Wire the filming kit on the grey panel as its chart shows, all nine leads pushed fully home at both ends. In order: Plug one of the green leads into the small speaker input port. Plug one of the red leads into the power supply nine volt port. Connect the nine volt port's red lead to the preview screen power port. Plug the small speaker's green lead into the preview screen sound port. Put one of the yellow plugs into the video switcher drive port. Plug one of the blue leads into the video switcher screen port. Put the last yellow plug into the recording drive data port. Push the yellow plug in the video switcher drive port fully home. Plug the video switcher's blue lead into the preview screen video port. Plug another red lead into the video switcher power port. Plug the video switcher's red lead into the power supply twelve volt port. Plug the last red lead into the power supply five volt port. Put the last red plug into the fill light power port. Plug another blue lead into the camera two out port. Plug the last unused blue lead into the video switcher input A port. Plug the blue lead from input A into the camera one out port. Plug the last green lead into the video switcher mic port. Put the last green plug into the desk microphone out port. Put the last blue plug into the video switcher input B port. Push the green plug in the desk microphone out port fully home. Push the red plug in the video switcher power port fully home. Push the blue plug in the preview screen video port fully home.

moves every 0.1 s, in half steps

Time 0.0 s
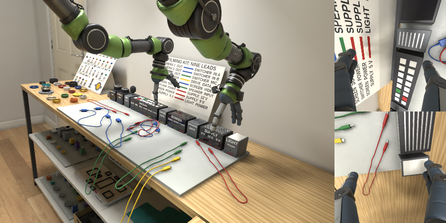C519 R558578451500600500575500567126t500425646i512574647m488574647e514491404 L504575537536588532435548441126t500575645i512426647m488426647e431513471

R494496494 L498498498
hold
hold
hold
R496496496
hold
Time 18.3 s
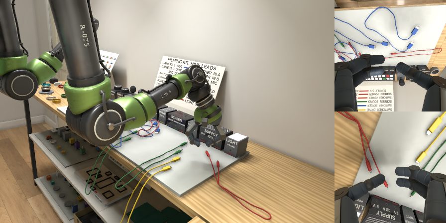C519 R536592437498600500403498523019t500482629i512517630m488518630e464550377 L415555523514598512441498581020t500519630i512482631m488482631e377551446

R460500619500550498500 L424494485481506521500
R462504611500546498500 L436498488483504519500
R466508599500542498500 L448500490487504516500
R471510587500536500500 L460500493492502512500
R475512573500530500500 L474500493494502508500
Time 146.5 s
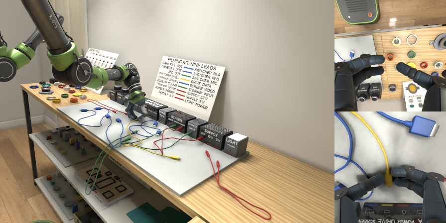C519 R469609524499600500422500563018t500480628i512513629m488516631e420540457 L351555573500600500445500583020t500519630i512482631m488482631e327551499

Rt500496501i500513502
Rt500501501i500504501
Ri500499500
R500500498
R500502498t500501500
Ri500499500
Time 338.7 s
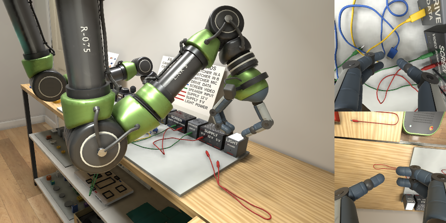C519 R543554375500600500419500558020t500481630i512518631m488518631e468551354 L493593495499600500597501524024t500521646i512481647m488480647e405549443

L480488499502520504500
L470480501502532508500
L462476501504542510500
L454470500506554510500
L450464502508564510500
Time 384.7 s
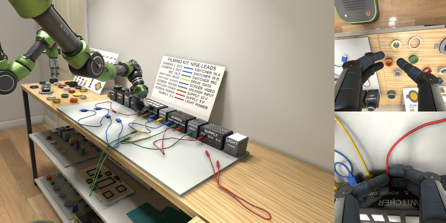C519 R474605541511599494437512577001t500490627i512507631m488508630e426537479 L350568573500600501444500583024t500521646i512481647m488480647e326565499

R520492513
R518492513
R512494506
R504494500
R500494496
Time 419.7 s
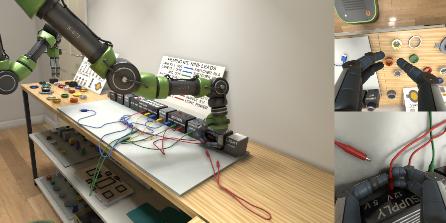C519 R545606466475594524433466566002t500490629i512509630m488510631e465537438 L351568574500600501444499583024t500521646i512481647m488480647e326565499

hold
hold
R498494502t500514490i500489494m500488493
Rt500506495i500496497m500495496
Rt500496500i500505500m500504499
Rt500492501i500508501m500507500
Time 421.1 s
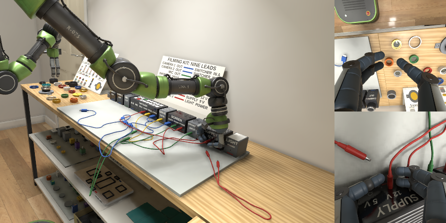C519 R545606467475594524433466566018t500482630i512517631m488517631e465537438 L351568574500600501444499583024t500521646i512481647m488480647e326565499

R483466485
R471450473500498500500
R463444463498494498500
R467450459496480494500
R477460461492462488500
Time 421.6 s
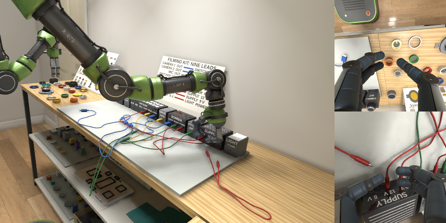C519 R541598461476594523431467564020t500481630i512518631m488518631e459543435 L351568573500600501444499583024t500521646i512481647m488480647e326565499

R493474468489444482500
R507484472487434478500
R513492476487432474500
R515494481489434474500
R515498483491440474500
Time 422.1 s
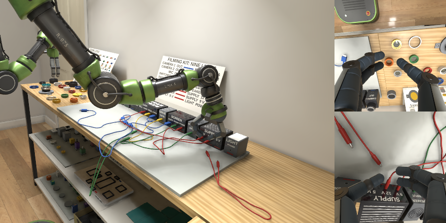C519 R542595456484598507407483532020t500481630i512518631m488518631e452549432 L351568574500600501444499583024t500521646i512481647m488480647e326565499

R513498482493446476500
R511500484495454480500
R509500486497462482500
R506500490499470486500
R504502492500478488500
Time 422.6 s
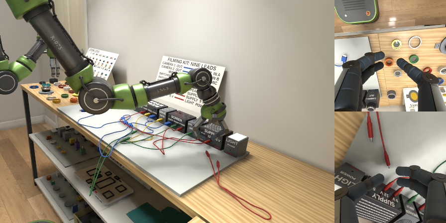C519 R545595453497600500400497502020t500481630i512518631m488518631e447553430 L351568574500600501444499583024t500521646i512481647m488480647e326565499

R502500494500486492500
hold
hold
hold
hold
R498506496
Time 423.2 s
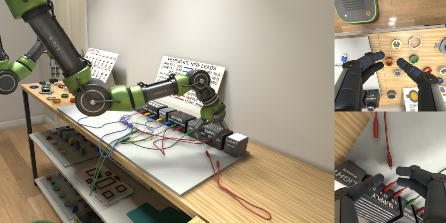C519 R545595452500600500400500496020t500481630i512518631m488518631e445554429 L351568574500600501444499583024t500521646i512481647m488480647e326565499

R498518492
R499532486
R499540482
R499546482
R499546484
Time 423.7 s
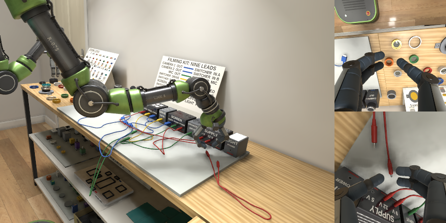C519 R545602450500600500400500496020t500481630i512518631m488518631e444554428 L351568574500600501444499583024t500521646i512481647m488480647e326565499

R498544488
R496538494
R498530498
R498522500
hold
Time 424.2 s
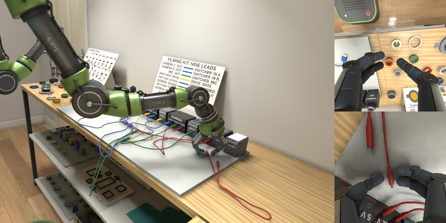C519 R545609449500600500400500496020t500481630i512518631m488518631e444555427 L351568574500600501444499583024t500521646i512481647m488480647e326565499

hold
hold
R496502498
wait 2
Rt500505501i500495500m500494500
hold
Rt500505500i500495500m500494500
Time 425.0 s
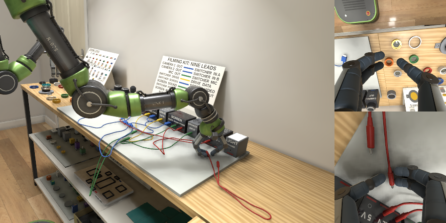C519 R546609449500600500400500496013t500484630i512514631m488514631e444555427 L351568574500600501444499583024t500521646i512481647m488480647e326565499

Rt500506500i500495500m500494500
Rt500506500i500495500m500494500
Rt500505500i500495500m500494500
Rt500500499i500495500m500500499
R496504500t500504497i500498498m500497497
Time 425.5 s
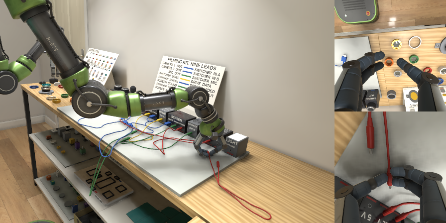C519 R545609449500600500400500496005t500487630i512509631m488509631e444555427 L350568574500600501444500583024t500521646i512481647m488480647e326565499

R496504500t500511493i500494496m500492495
Rt500517489i500490493m500488493
R496498500t500516489i500489493m500487493
R496492500i500488492
R498484500m500487492
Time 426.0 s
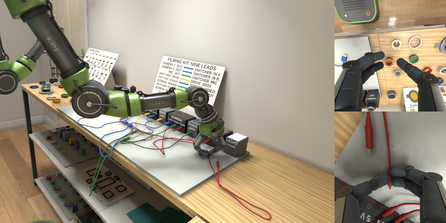C519 R545609449500600500400500496000t500491627i512509631m488508631e444555427 L351568574500600501444499583024t500521646i512481647m488480647e326565499

R498474500
R498466500
R498458500
R498454500
R498452498
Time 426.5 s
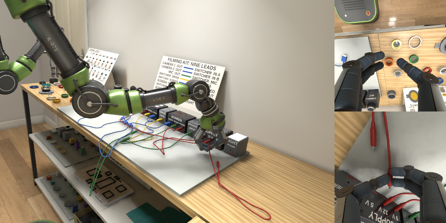C519 R545602449500600500400500496000t500491627i512509631m488508631e444555427 L351568574500600501444499583024t500521646i512481647m488480647e326565499

R498460498
hold
hold
R498494500
hold
hold
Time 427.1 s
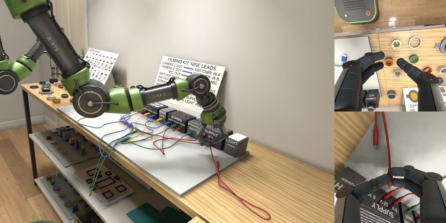C519 R545598449500600500400500496000t500491627i512509631m488508631e444554427 L351568574500600501444499583024t500521646i512481647m488480647e326565499

hold
R498498500500508504500
R496498500502516508500
R496498500504526512500
R494498500505536516500
R492498500507544520500
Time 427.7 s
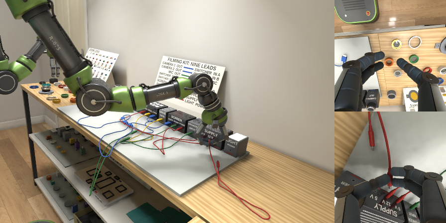C519 R545598449495600502400495507000t500491627i512509631m488508631e447553428 L351568574500600501444499583024t500521646i512481647m488480647e326565499

R490500500509554522500
R490500500511560524500
R488502500513564524500
R488502500513562524500
R490504500513556521500
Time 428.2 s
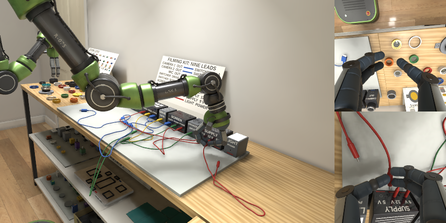C519 R543599449482597514413477543000t500491627i512509631m488508631e453549429 L351568574500600501444499583024t500521646i512481647m488480647e326565499

R496506502511548516500
R502512506510538512500
R509518514508526508500
R515524519506516506500
R517524521
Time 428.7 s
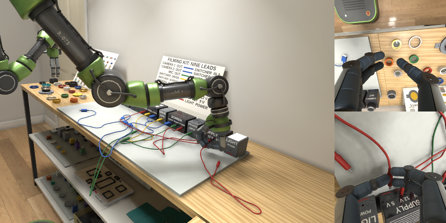C519 R543602451478594526428467561000t500491627i512509631m488508631e458545429 L351568573500600501444499583024t500521646i512481647m488480647e326565499

R515522519
R510514512
hold
hold
hold
hold
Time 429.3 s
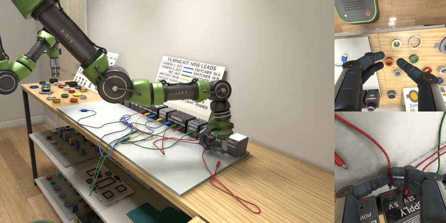C519 R546605454478594527429466562000t500491627i512509631m488508631e461542430 L351568573500600501444499583024t500521646i512481647m488480647e326565499

R504498506500502498500
R512498512500504498500
R517498519
R519496521
R517498519
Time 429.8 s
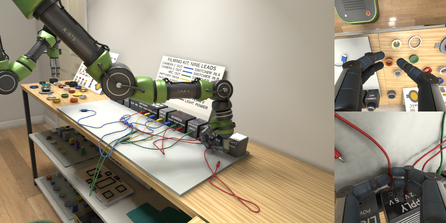C519 R549605456479594527430466563000t500491627i512509631m488508631e464540432 L351568574500600501444499583024t500521646i512481647m488480647e326565499

R515496517
R512498512
R510496510
R508496508
R506494508
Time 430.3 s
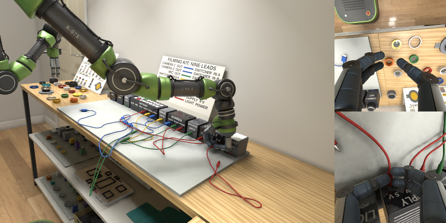C519 R551605459479594527430466563000t500491627i512509631m488509631e467537433 L351568573500600501444499583024t500521646i512481647m488480647e326565499

R508494508
R510494510
R512494510
R512494512
R514494513
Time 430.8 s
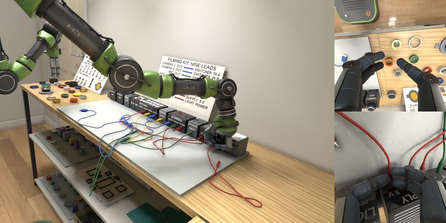C519 R552605459479594527430466563000t500491627i512509630m488509631e469534434 L350568573500600501444499583024t500521646i512481647m488480647e326565499

R513494515
R515494517
R513494515
R511492514
hold
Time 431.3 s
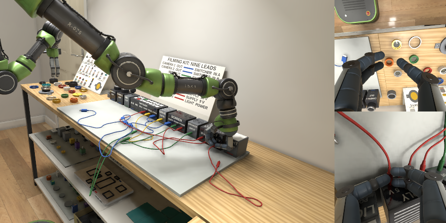C519 R553605460478594527431466564000t500491627i512509630m488509631e471532435 L350568573500600501444499583024t500521646i512481647m488480647e326565500

R512490512
hold
R506492506
R498492500
R494494496
R492494494
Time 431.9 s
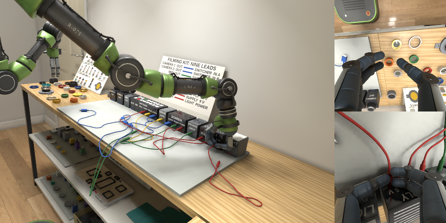C519 R553605460479594527430466563000t500491627i512509630m488508631e469534435 L351568573500600501444499583024t500521646i512481647m488480647e326565500

hold
hold
hold
R494496498
hold
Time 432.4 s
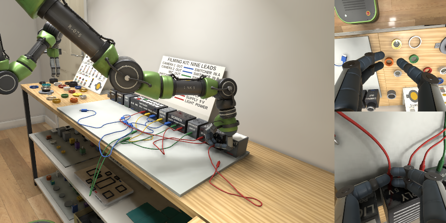C519 R553604460479594527430466563000t500491627i512509630m488508631e468535434 L351568574500600501444499583024t500521646i512481647m488480647e326565499

hold
R496496498t500512492i500489493m500489492
R496496500t500504497i500497496m500496496
Rt500494501i500505499m500505499
Rt500491503i500508500m500508500
Rt500490503i500508501m500509500
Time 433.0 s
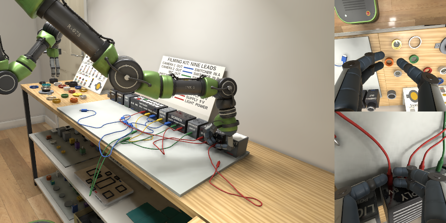C519 R552604460479594527430466563012t500485628i512514630m488514630e469535434 L350568573500600501444499583024t500521646i512481647m488480647e326565499

Rt500494502i500505501m500505501
Rt500498500i500501500
hold
Rt500501500
hold
R496496498t500499500i500501500m500501500
R490482494t500499500
